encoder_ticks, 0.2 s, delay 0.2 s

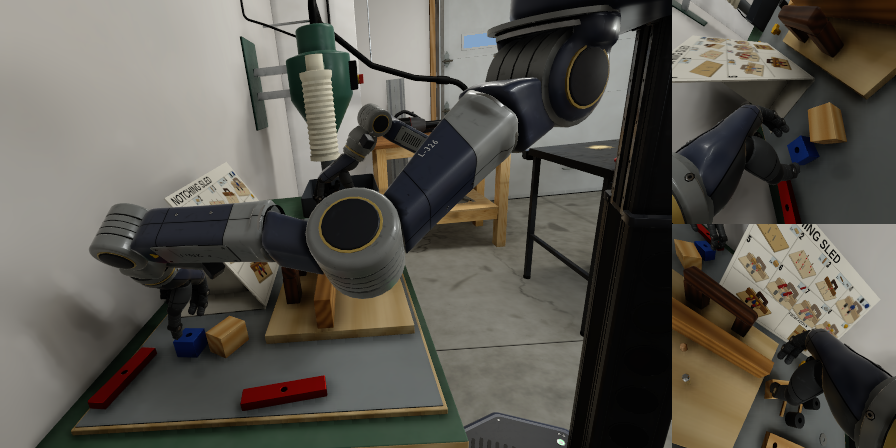R joints 30 49 -63 104 32 -86 27, 504 -59 156, 0 1 -100, 92 39 0, 38, tips 15 20 124, 24 74 126, 7 73 126, -10 40 66, -21 39 60. L joints 46 65 -59 41 88 -74 -94, 623 359 78, 23 7 -97, -31 95 0, 52, tips 15 -13 124, 24 -80 125, 7 -80 125, -10 -40 66, -22 -39 59. Torso joints 632. Base. Camera 131 722 417, 41 -85 -33, -91 -40 -11
2385,2601,1326,3232,2416,1072,2352,38,15,20,124,24,74,126,7,73,126,-10,40,66,-21,39,60,2570,2786,1373,2518,3050,1204,983,52,15,-13,124,24,-80,125,7,-80,125,-10,-40,66,-22,-39,59,632,0,0,2048

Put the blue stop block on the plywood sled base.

2384,2601,1323,3233,2412,1069,2353,38,15,20,124,24,74,126,6,73,125,-10,40,66,-21,39,60,2564,2783,1375,2505,3051,1207,966,52,15,-13,124,24,-80,126,7,-80,125,-10,-40,66,-21,-39,59,632,0,0,2048
